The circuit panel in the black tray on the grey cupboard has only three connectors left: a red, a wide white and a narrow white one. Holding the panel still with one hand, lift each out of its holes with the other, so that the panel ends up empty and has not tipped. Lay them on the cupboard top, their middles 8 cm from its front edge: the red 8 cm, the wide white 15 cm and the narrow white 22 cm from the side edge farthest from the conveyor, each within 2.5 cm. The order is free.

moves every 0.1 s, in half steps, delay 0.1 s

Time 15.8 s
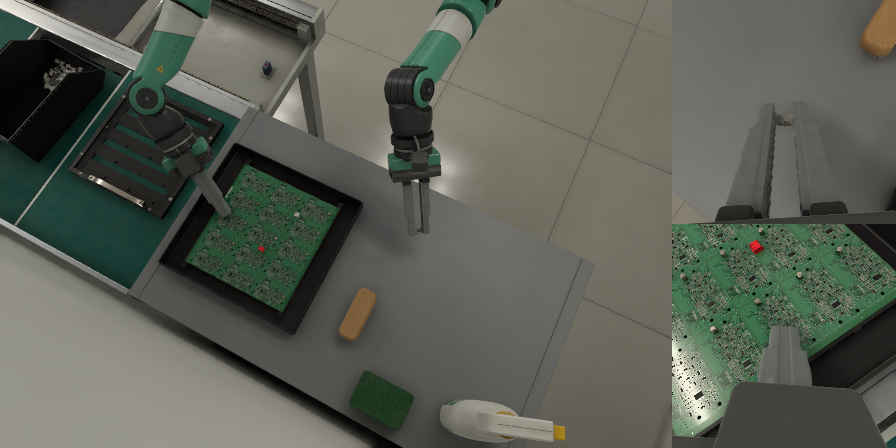C571 R435735334541570441411517458000e435660416 L528723319512571431402499482013e550677415

L648506457499466498500
L639514458499468498500
L628526462499470498500
L600548471499476498500
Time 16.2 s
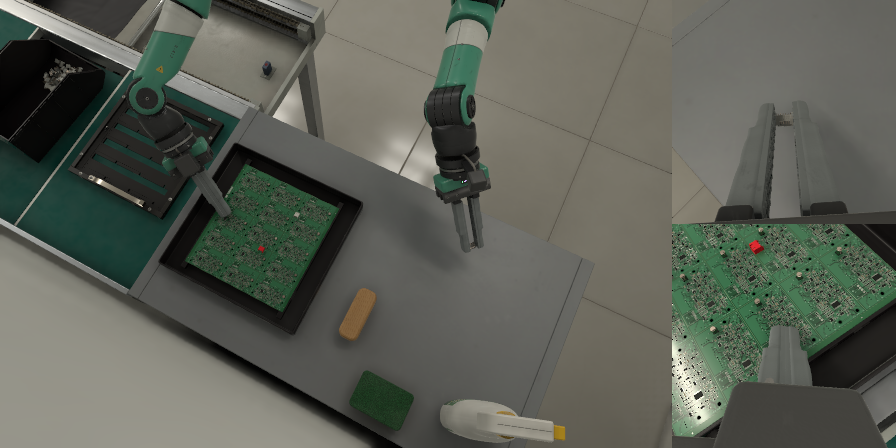C571 R435735334541570441411517458000e435660416 L551724312524571434406499465013e549677412

L572566479500484500500
L542572488500490500500
L523564495
L511542498
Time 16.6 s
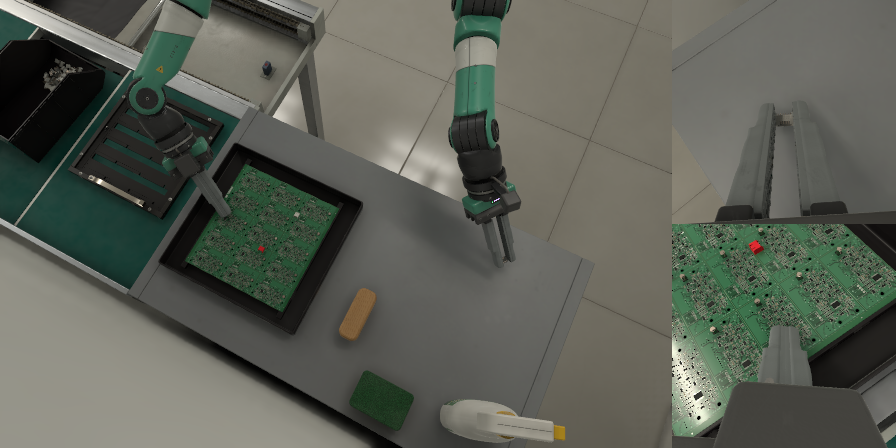C571 R435735334541570441411517458000e435660416 L564732308532571437411499455013e550676407

L504524500
R503506505
hold
hold
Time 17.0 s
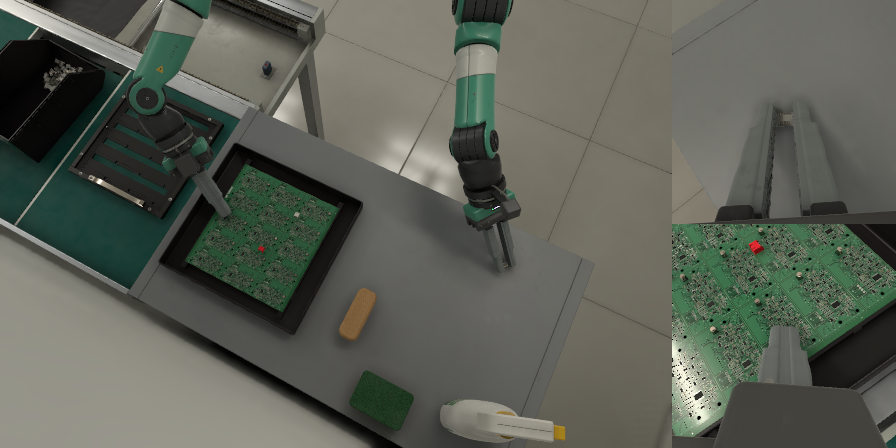C571 R435735334541570441411517458000e435660416 L565737308532570437411499454013e550676405

hold
L501500502500500500500
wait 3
L500500500500500500510
L498502501502500499509
hold
hold
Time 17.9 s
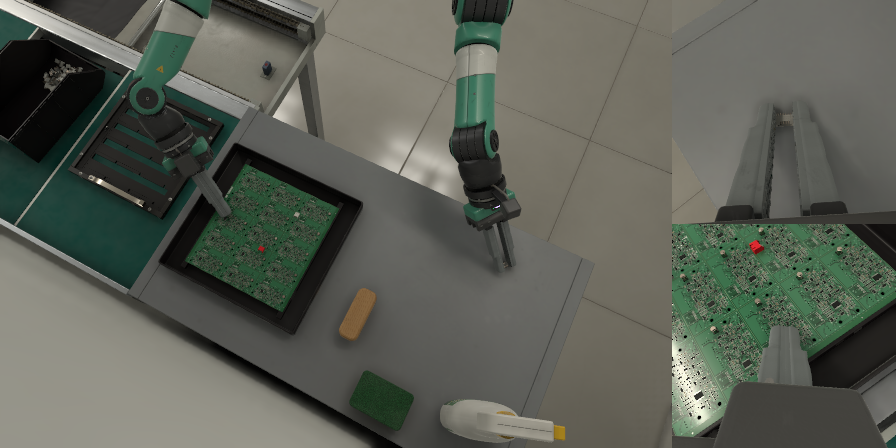C571 R435735335541570441411517458000e435660416 L565737308532570437411499454014e550676405

hold
hold
L501494502
L497476502
L489454505500502500500
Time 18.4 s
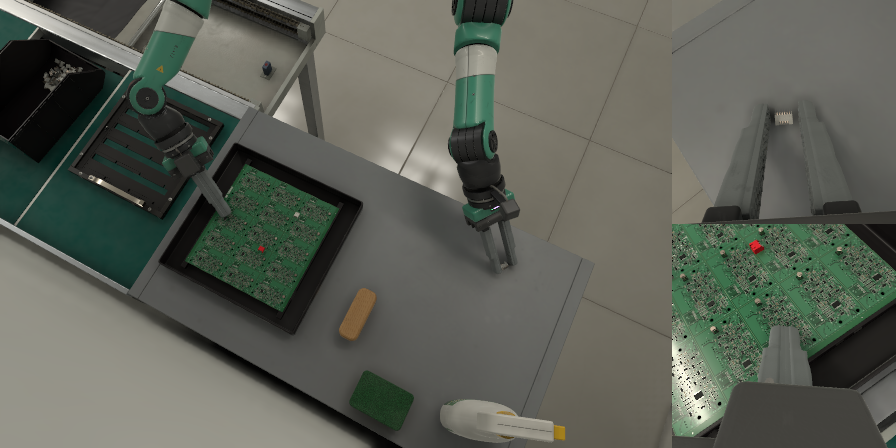C571 R435735335541570441411517458000e435660416 L565737308533570437411500454022e549676405

L472432508500508500500
L447426514500516500500
L417438522500524500500
L390458529500532500500
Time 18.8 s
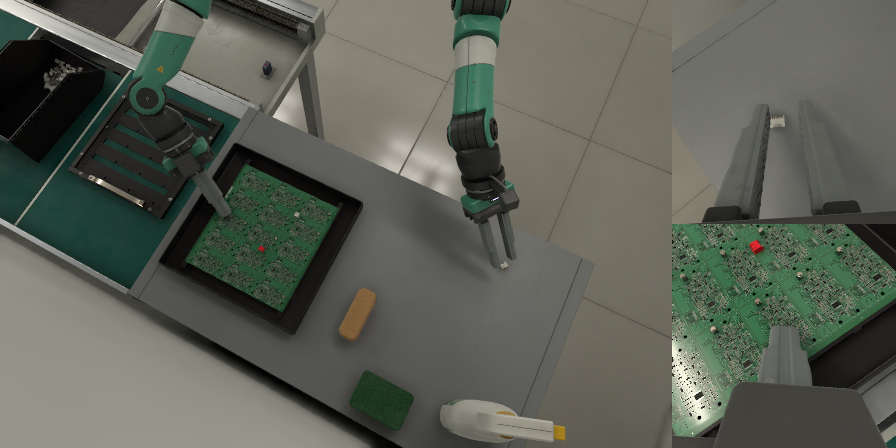C571 R435735335541570441411517458000e435660416 L561728309530570436410500457022e549677408

L372478533500536500500
L361490535500540500500
L355498537500542500500
L354500538501542502500
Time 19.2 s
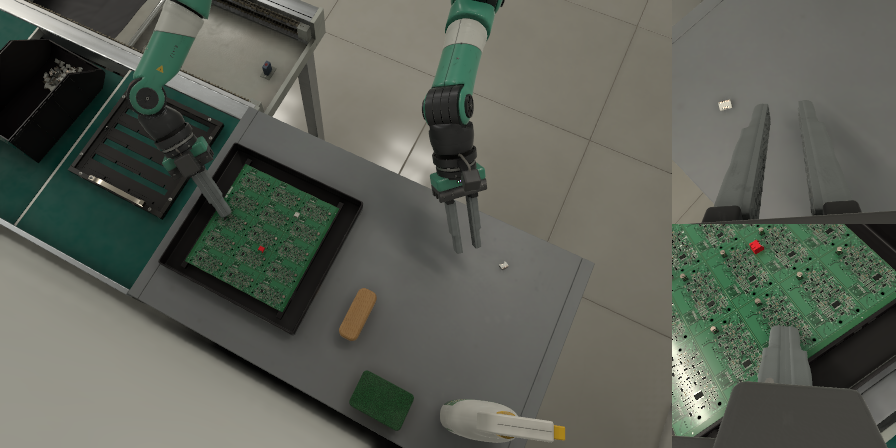C571 R435735335541570441411517458000e435660416 L543723314519570431403500474022e549677414

L354502538501542502500
L354502538501542502500
L353502540501542502500
L352502539501542502500
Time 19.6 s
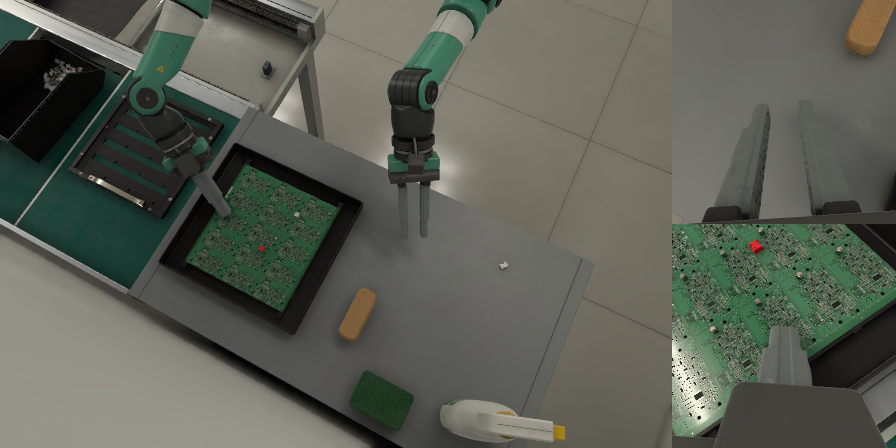C571 R435735334541570441411517458000e435660416 L520723319503570429400500496022e549677415

L352502539501544502500
L352502539500544500500
L355504539500542500500
L358510537500540500500
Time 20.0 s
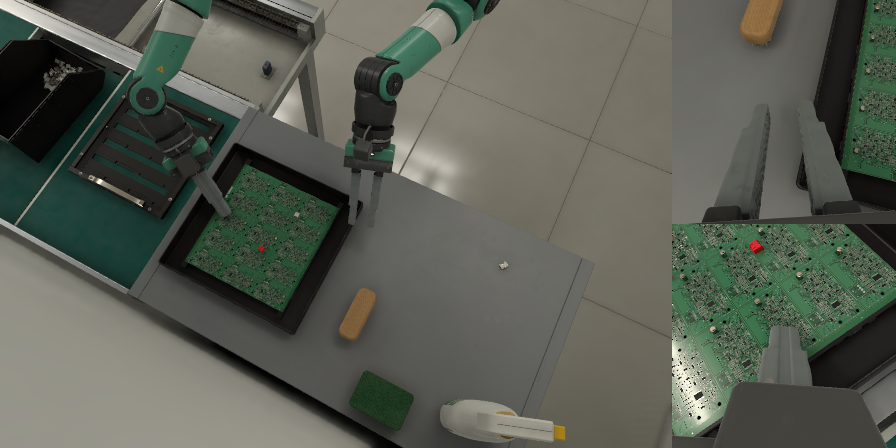C571 R435735334541570441411517458000e435660416 L496723325486571430402500519022e546677413

L369520535501538502500
L387532531501534502500
L416540524503526501500
L445540518503518501500
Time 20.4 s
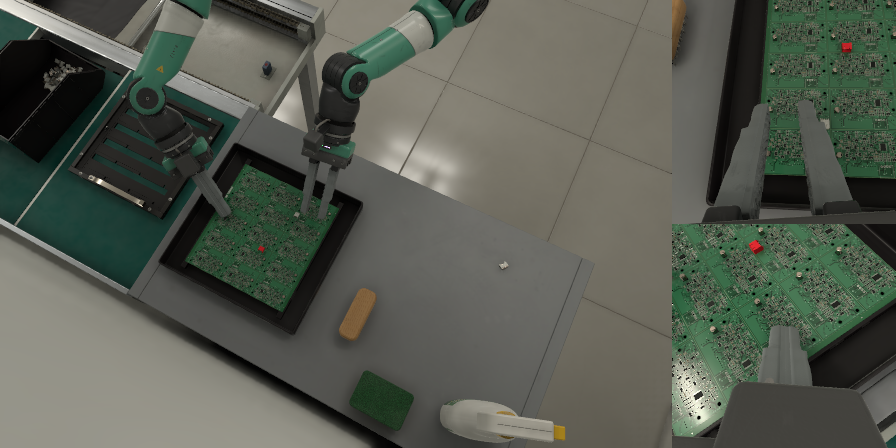C571 R435735334541570441411517458000e435660416 L475725331473570435408500539022e540676409

L470528509
hold
hold
L501502502500500500500
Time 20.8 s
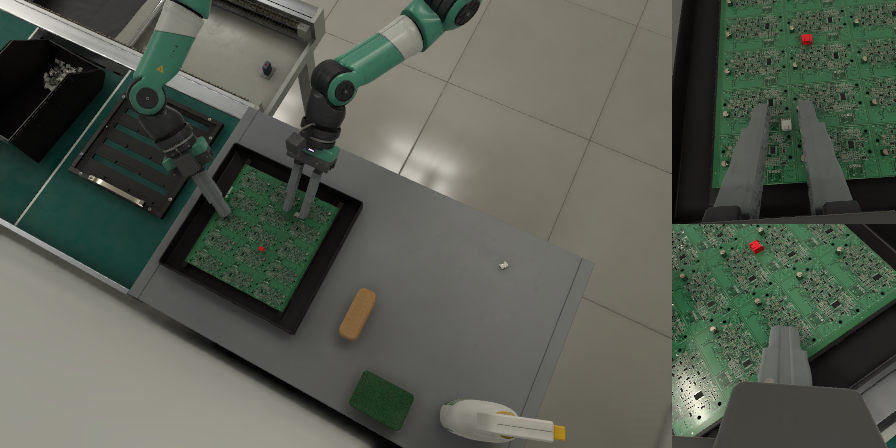C571 R435735335541570441411517458000e435660416 L468730333468571438411500546022e536675407

hold
hold
L500512500
L500522500
L500526500
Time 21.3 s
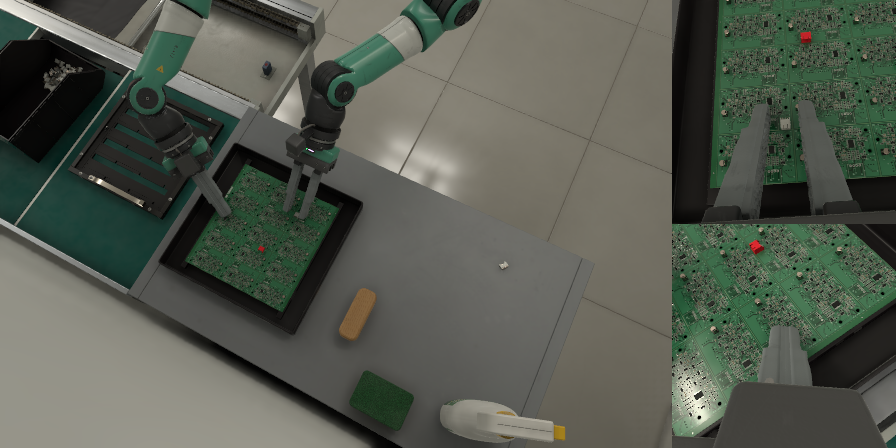C571 R435735335541570441411517458000e435660416 L468731333468571437411500546022e536675407

L502526499
hold
hold
L501504502
